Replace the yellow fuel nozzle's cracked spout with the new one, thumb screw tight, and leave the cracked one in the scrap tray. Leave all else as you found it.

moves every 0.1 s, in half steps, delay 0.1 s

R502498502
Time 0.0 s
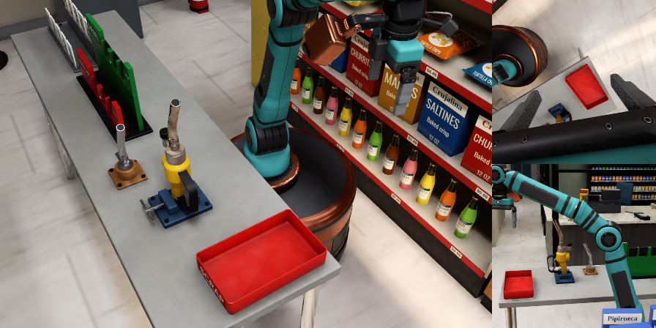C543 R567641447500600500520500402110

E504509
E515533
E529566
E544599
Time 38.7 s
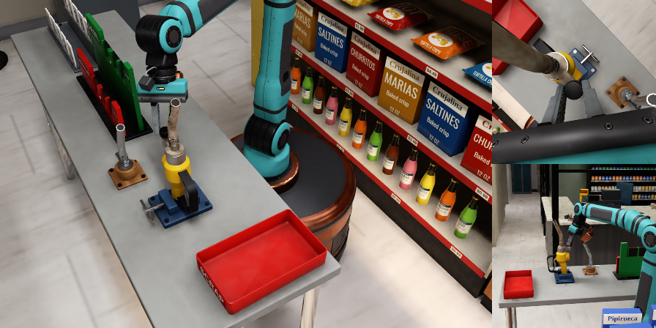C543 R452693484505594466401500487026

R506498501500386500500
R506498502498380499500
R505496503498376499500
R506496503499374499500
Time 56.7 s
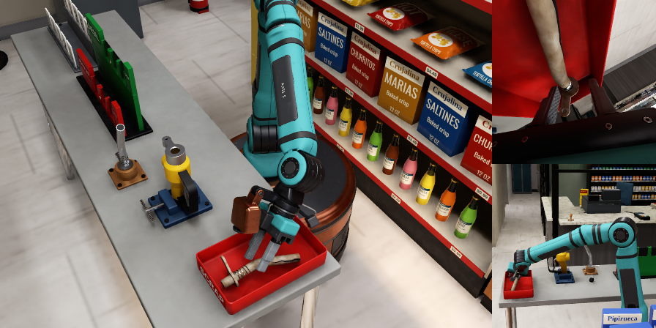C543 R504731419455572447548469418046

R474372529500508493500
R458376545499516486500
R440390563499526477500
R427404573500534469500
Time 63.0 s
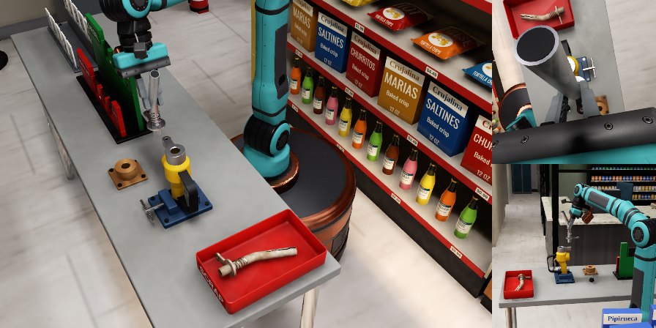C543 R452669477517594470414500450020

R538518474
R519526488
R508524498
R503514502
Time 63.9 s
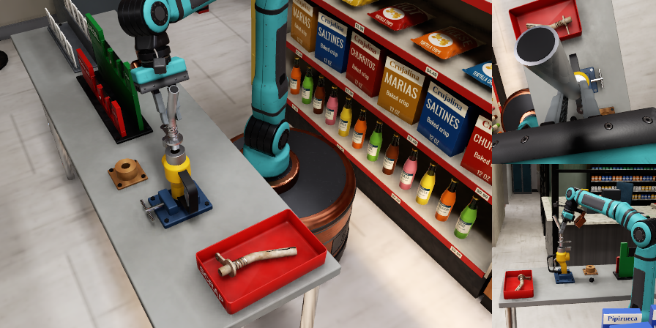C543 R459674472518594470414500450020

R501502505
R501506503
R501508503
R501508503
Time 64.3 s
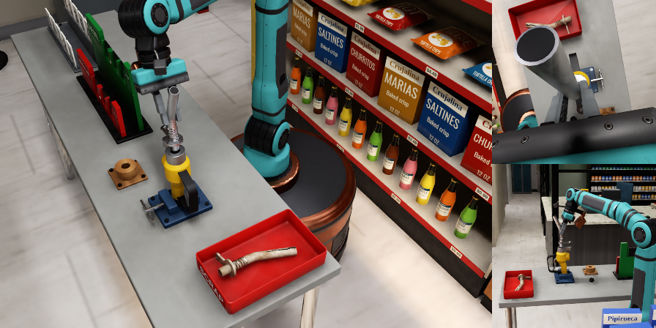C543 R459676472518594470414500450020

R502508504
R502508504
R503508502
R502508504
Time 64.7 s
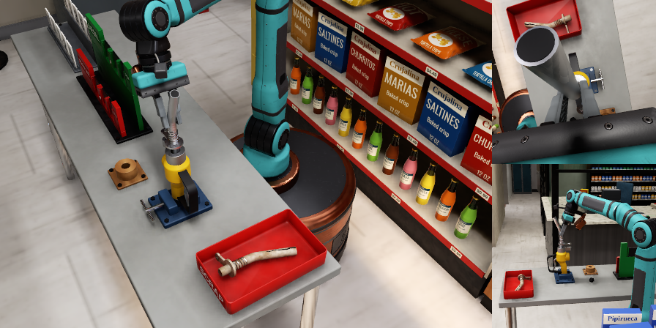C543 R459678472517594469414500450020

R501508503
R501508503
R501510503
R502508504
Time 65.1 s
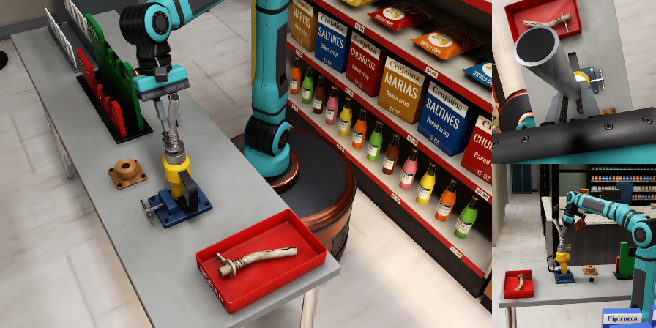C543 R459680472518594470414500450020

R502508504
R502508504
R501508503
R501508503
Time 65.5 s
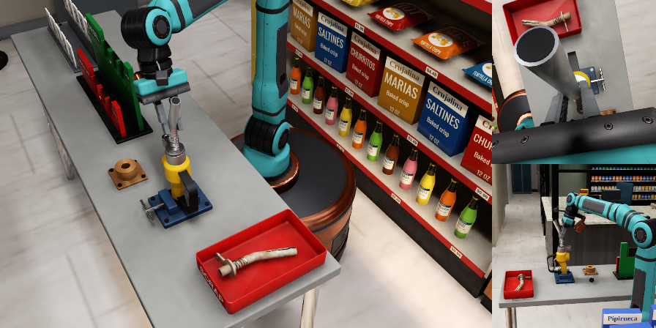C543 R459682472517594469414499450020

R501496503500500500500
hold
hold
hold
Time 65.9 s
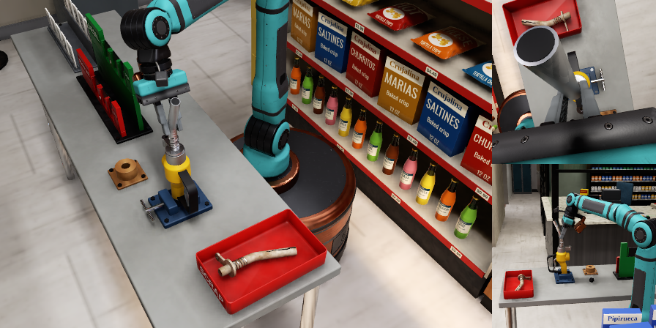C543 R459682472517594469414500450020

hold
hold
R502498504500500500526
R502498504502500501500
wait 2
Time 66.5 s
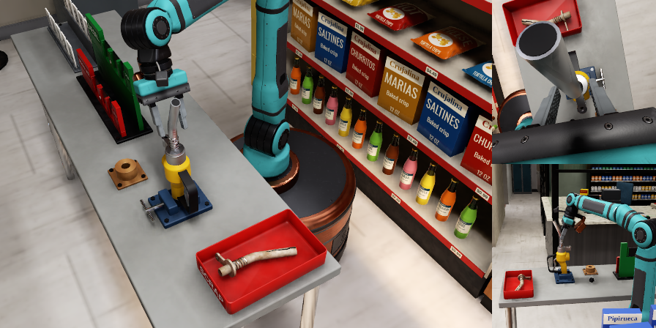C543 R459682472517594470414500450046

hold
hold
R500484504
R497470510
R494454518
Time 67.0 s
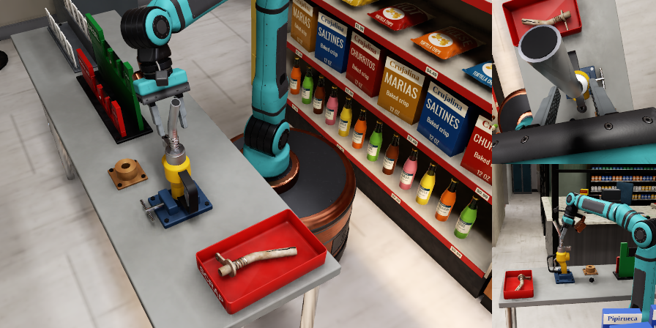C543 R458680473517594470414500450046

R492446525
R492456537500498500500
R493478552503496502500
R494512578510488511500
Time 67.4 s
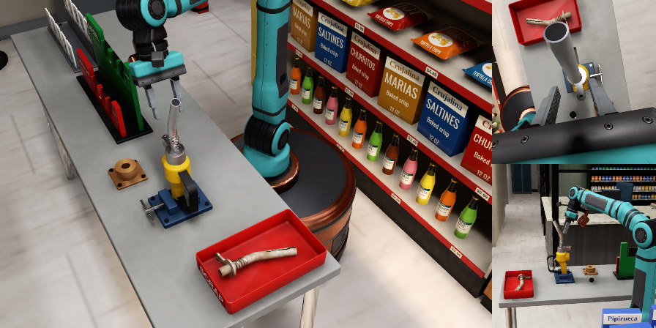C543 R457673479517594471414500449046

R493540601517478522500
R490566617523466531500
R490584620530460538500
R490600614535456540500
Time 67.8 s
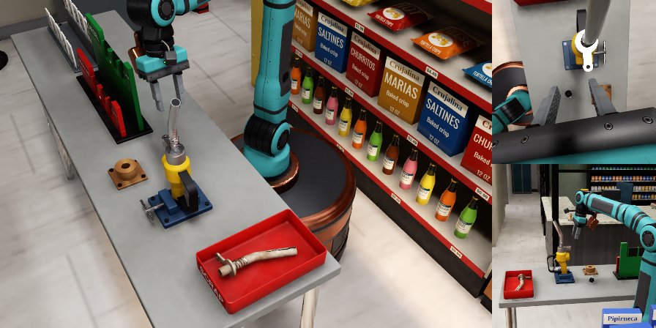C543 R455684499505599486426494433046

R489610604535456542500
R490618589534456542500
R492624576532456541500
R491628557533458538500
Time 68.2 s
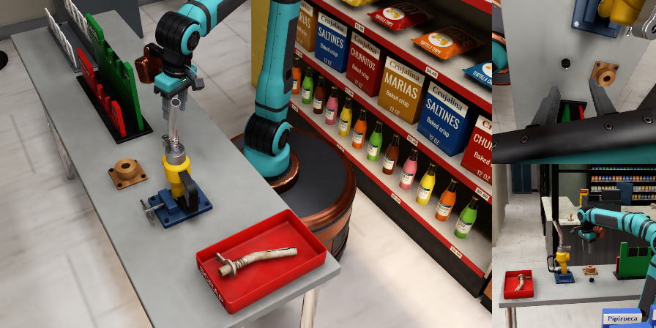C543 R453706516479598505451494413046

R492626542529462534500
R496612524518474524500
R499590513510486513500
R502562506
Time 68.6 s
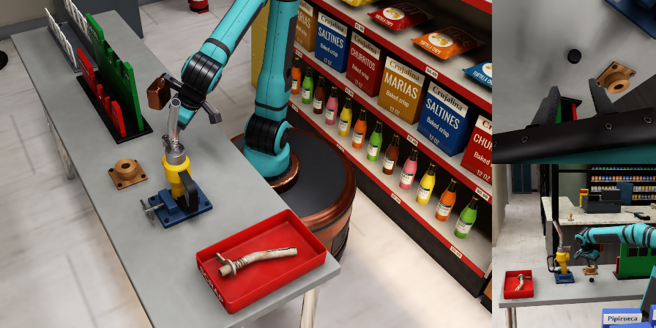C543 R451728522461591513468500405046

R503540501
R503518501
hold
hold
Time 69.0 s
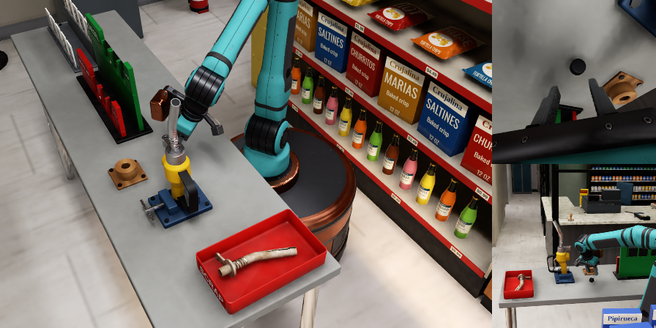C543 R451734522461591513469501405046

hold
R501502497500504500500
R501508496500510500500
R500512494500520500500
R499512492500530500500
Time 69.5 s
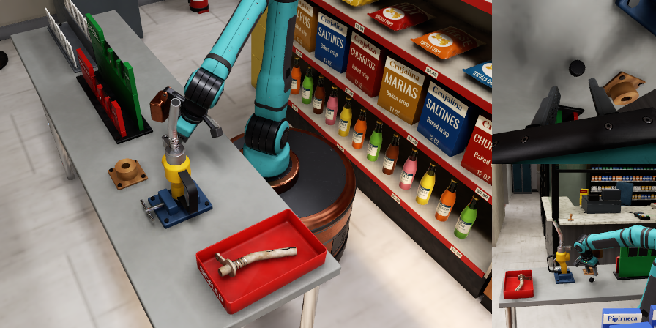C543 R451735522462591516463500407046

R501512491498542501500
R502514490497550499500
R501518490499552498500
R502518492499550498500
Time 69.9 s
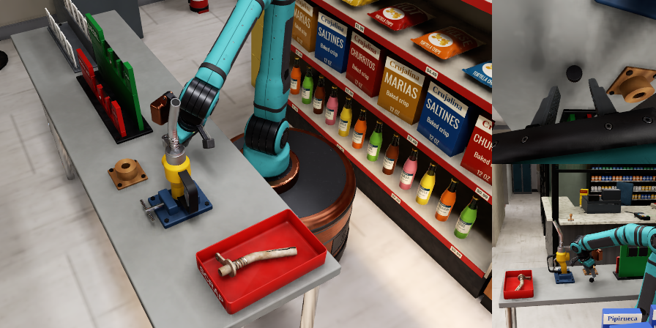C543 R451738520469592525437500423046

R501516494499544498500
R501516499499536499500
R497522506499522499500
R495528509
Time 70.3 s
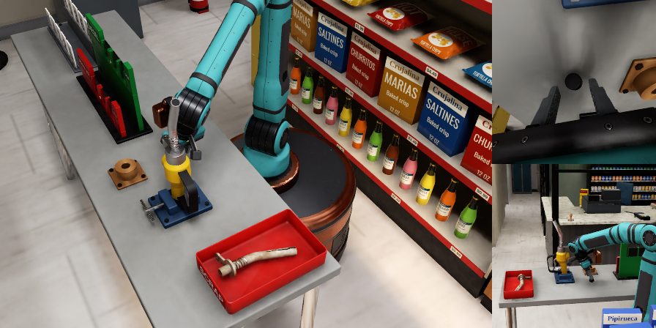C543 R451742519476592531420500440046

R496526512
R496520509
R498510506
R500502503500500500460
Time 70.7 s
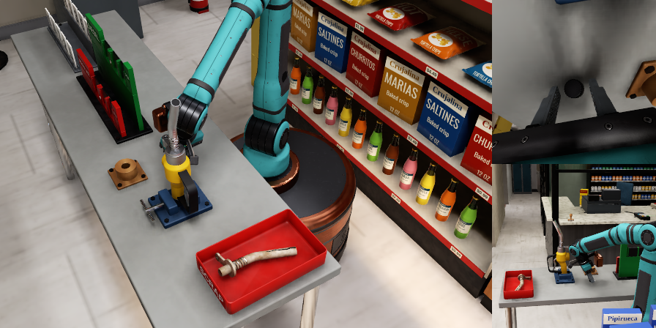C543 R450747520477592532419500441046

R502498501500500500460
R500498503500500500462
R500498503
hold
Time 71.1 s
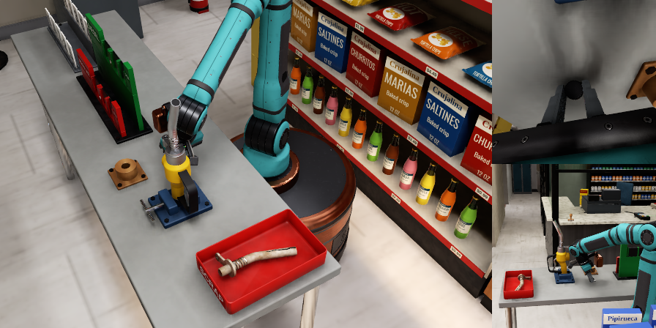C543 R450747520477592532419500441026

hold
R502488501
R502472501
R502446501498498499500
R503424500496494492500
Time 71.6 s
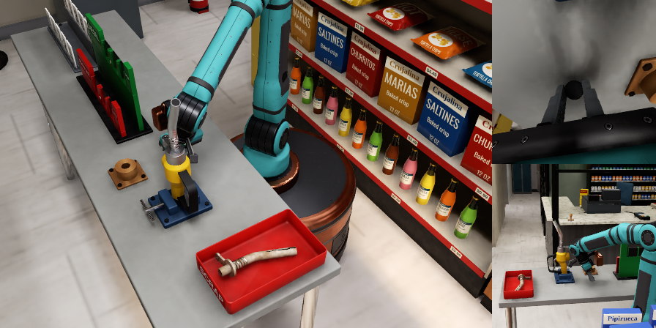C543 R450742520477592531420500441026

R505406494488484479500
R506396489481474468500
R508392483476466460500
R510394480474464458500
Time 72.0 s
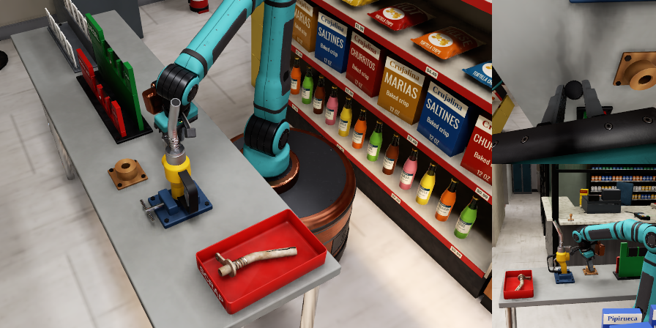C543 R451724518491598519430507429026

R510396473473464456500
R508398469472464455500
R508400461474462455500
R508404454474462455500
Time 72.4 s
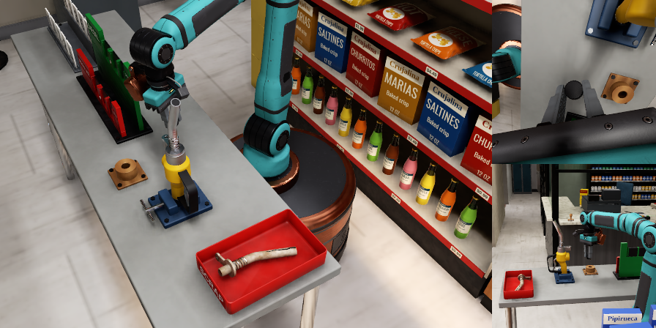C543 R452704512517598502452510413026

R509410445475462454500
R507414438475464454500
R505424428475466456500
R504438422475468457500
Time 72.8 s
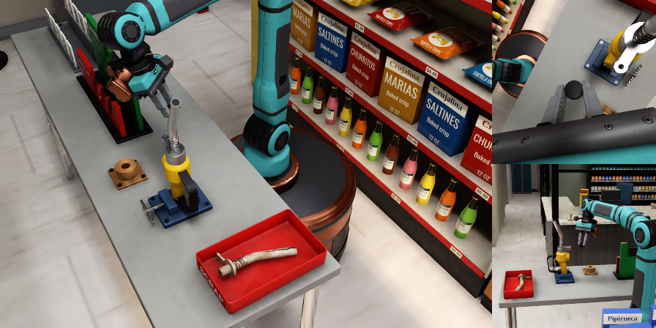C543 R453688500545589494477505403026

R504458419480474466500
R501480423488480476500
R501504441494490487500
R500522464497496492500
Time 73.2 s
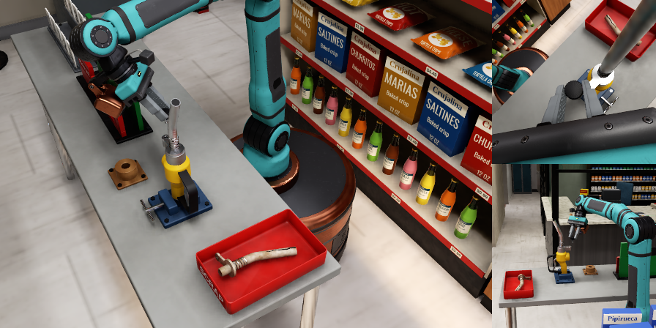C543 R453683486561579494492498400026

R501526486
R502522498
R502514502
hold
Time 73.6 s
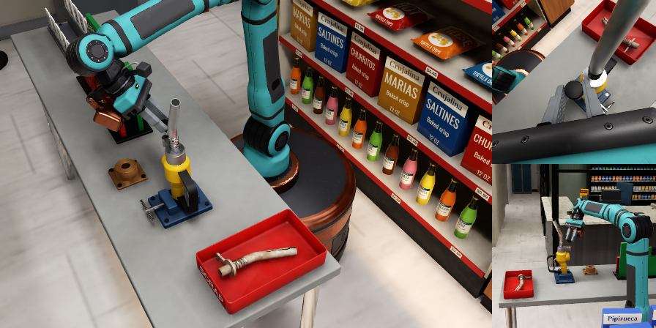C543 R453688484562578493492498400026

hold
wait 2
R500500504
R500502504
R500504504
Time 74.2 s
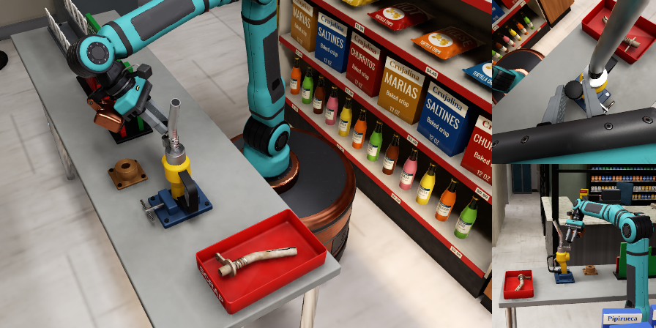C543 R453688484562578493492498400026

R500506502
R500510502
R502510502
R502510504
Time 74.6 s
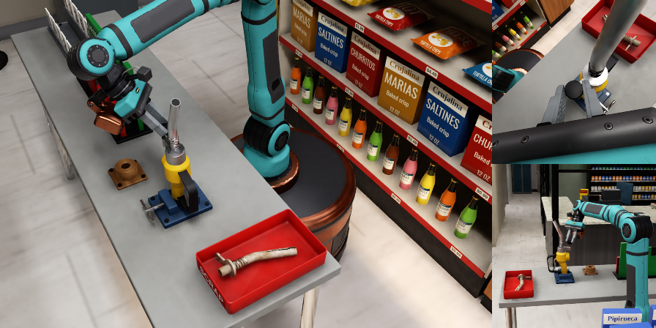C543 R453690484562578493492498400026

R502510504
R500510504
R500508502
R502504502
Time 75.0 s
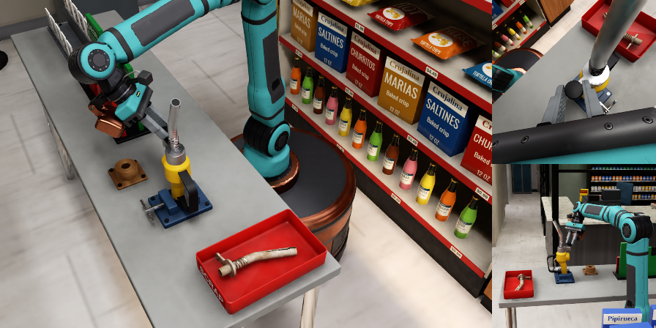C543 R453692484562578493492498400026

R502498502
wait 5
R502498502500510500500
R502498502500522500500
R502498502500546502500
R500498500500566502500
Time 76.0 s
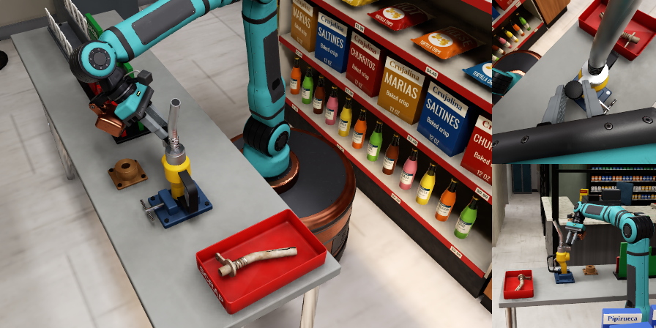C543 R453692484561578487483498402026

R500498500500580500500
R500500500500584500500
R500500500500586500500
R500500500500586500500
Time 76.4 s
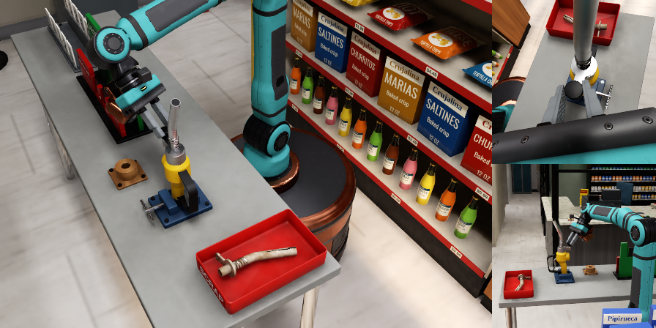C543 R452692483546578458435497424026

R500500500500586500500
R499500502500584500500
R497500501500584500500
R497500501502584501500
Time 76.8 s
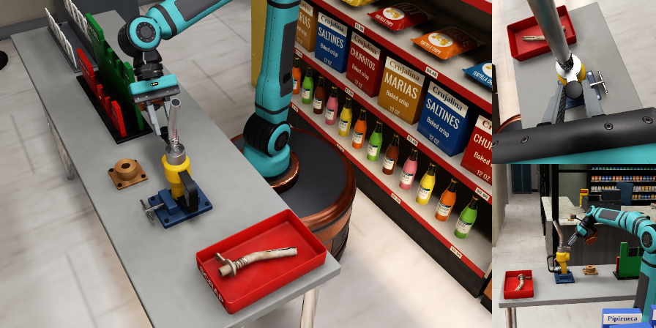C543 R452692483516578440404497471026

R498498502500580500500
R498500502500574500500
R500498502500558500500
R500498502500542500511
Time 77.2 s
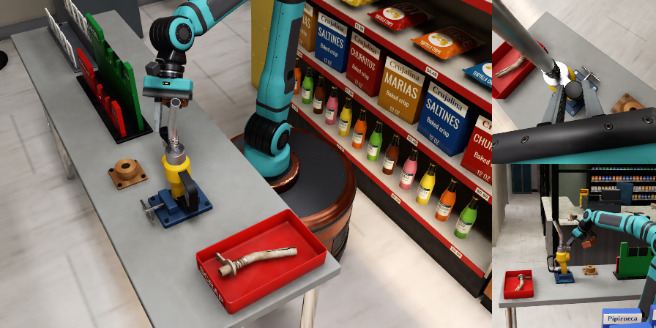C543 R451692483484578440403497522026

R501500502500510500500
R503500501500474500500
R504498501506442500500
R504498501514422498500
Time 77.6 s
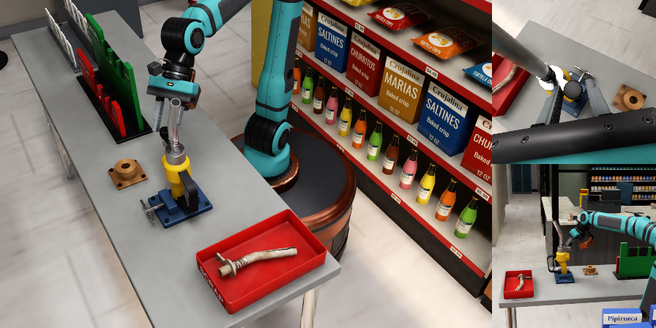C543 R451693483484579440403497523037

R504498499520412499500
R506500500524400503500
R506500503527386509500
R507502504529376515500
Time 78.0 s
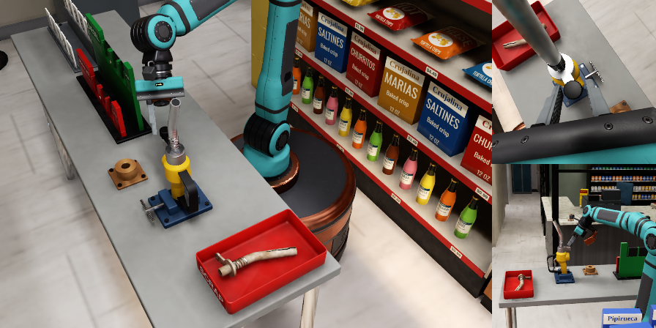C543 R452693483516586452407497464037

R504502505527372518500
R503500505517372517500
R502498506509372511500
R501498506504390503500
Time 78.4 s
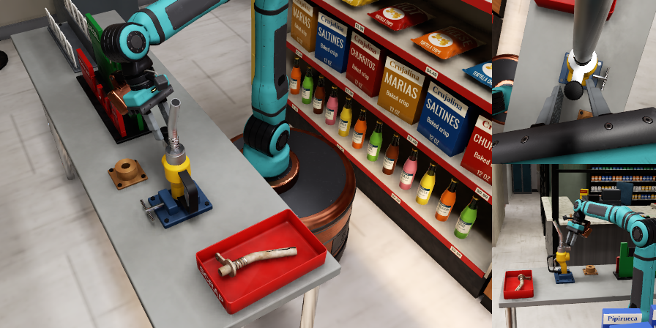C543 R452693484532594487465499406037

R503498503502414499479
R502496504500464500500
R502496502500514500500
R502498502500566500500
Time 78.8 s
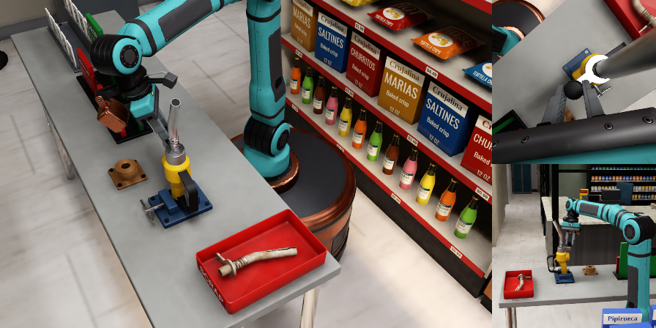C543 R452693484534594503509500400026

R502498500500602500500
R502498500500622500500
R500498500500626500500
R500498500500624500500
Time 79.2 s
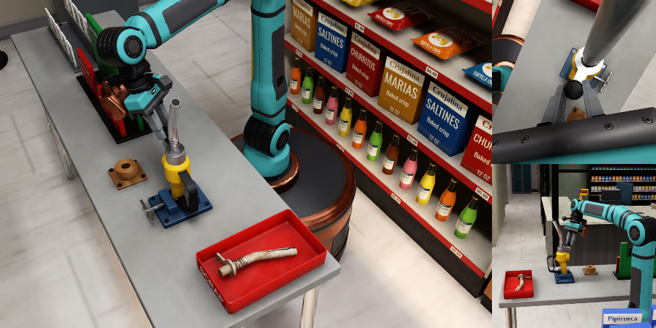C543 R452693484528594482447500415026

R500498500500620500500
R500498500500616500500
R500498500500610500500
R499496502500602500500
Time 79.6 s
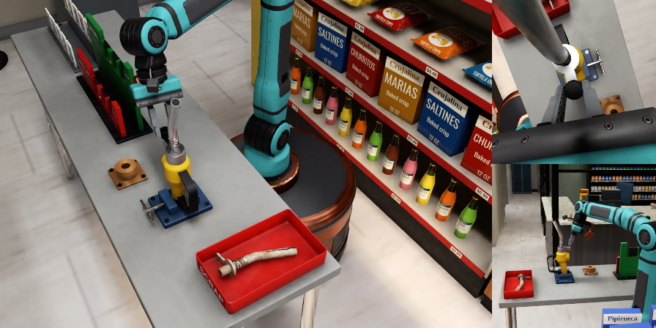C543 R452693484507594467403500477026

R500496502500588500500
R500496502498570500500
R500496502498542500500
hold
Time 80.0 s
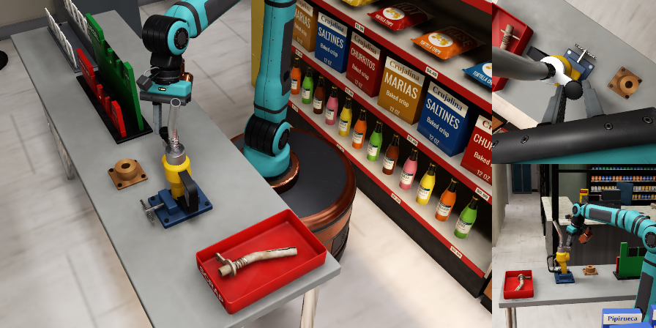C543 R452693484489594468405500531026

hold
hold
R501496502500478500511
R501496502500452500500
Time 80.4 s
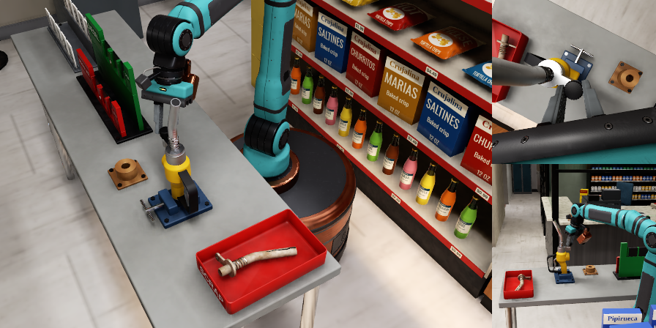C543 R452693484488594469406500534028

R503498501500424500500
R504498501498410500500
R504498502498398500500
R504496502498392500500
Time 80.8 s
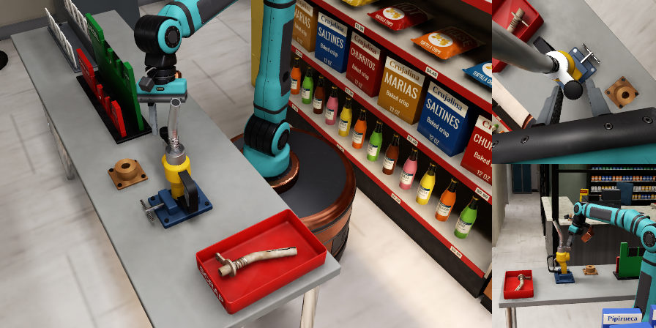C543 R452693484505594467401500485037

R504498501500386500500
R504498502500380500500
R505500503500374500500
R504498504500372500500
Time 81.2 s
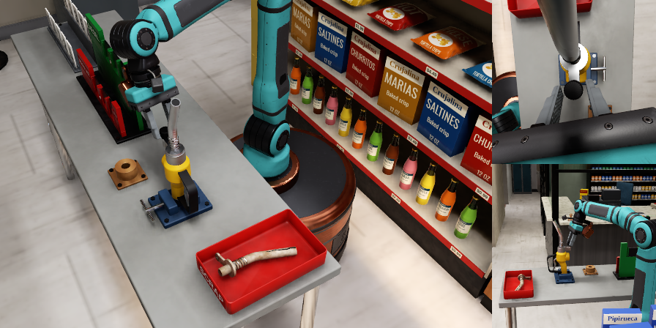C543 R452693484527594479439500420037

R503498505500382500500
R502498506500404500500
R503498506500442498479
R502496504500494500500
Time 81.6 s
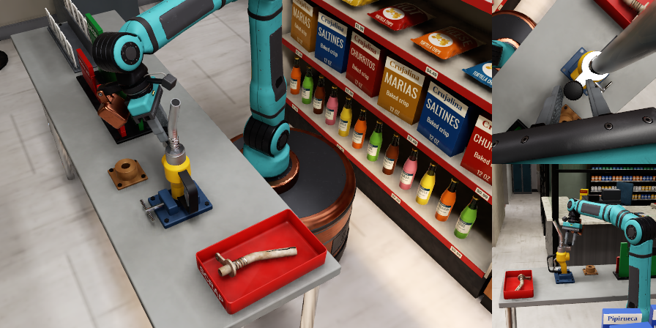C543 R452693484534594502507500400037

R502498502500546500500
R502498500500590500500
R500498500500616500500
R500498500500626500500
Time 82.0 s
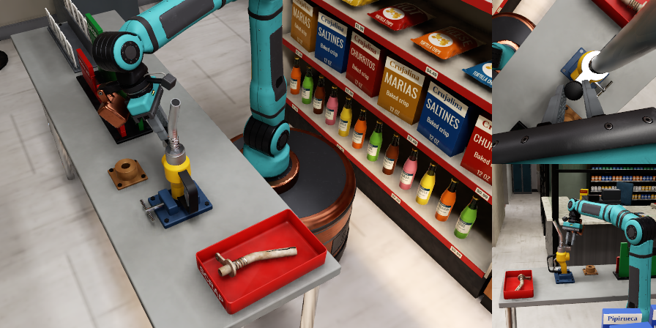C543 R452693484533594491474500403026

R498498501500626500500
R498498501500622500500
R499498501500618500500
R499498502500612500500
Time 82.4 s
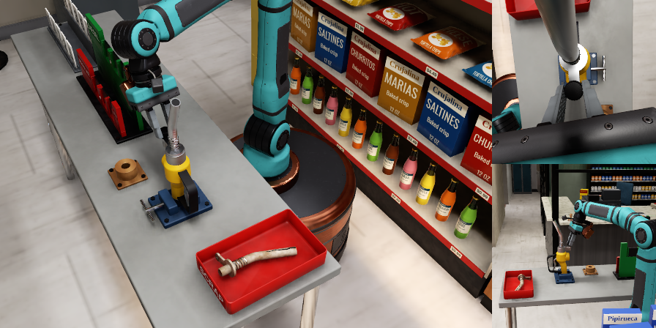C543 R452693483515594470412499453026

R499498502500606500500
R500496502500594500500
R500496502500580500512
R500496502500540500500
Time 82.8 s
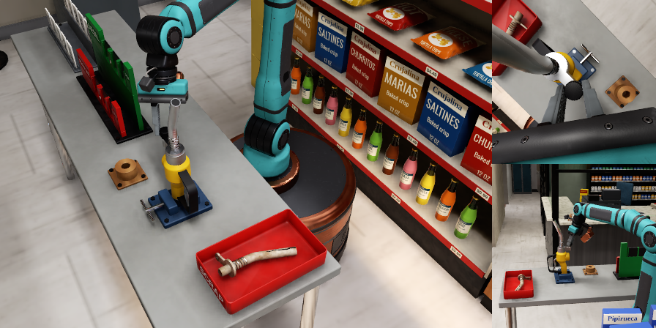C543 R452693483493594467402499518026

R500496502500490500500
R503498503500444500500
R505498503499416498500
R504498501500402498500
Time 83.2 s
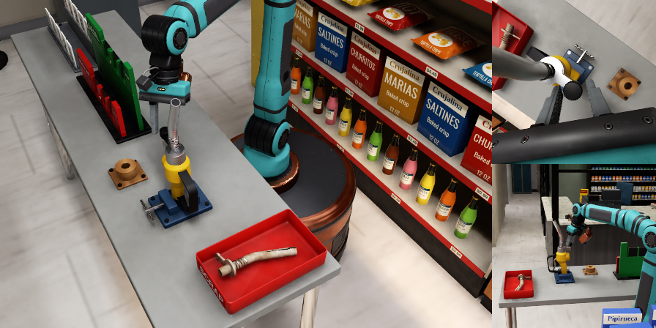C543 R451693484497594467400499507038

R504498500500394500500
R504496503498388500500
R505498504498380499500
R504496505500376500500
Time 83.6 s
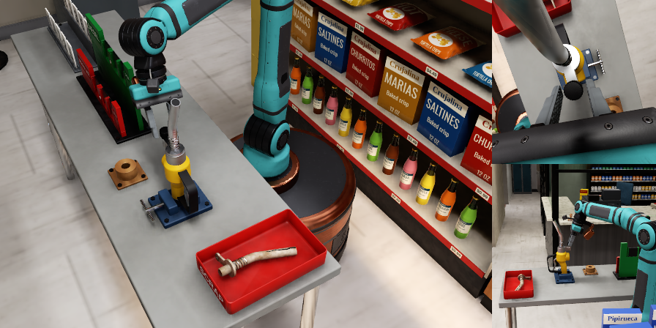C543 R452693484520594473419500441038

R504498504500374500500
R504498502500376500500
R502498504500394500500
R503496503500422500479
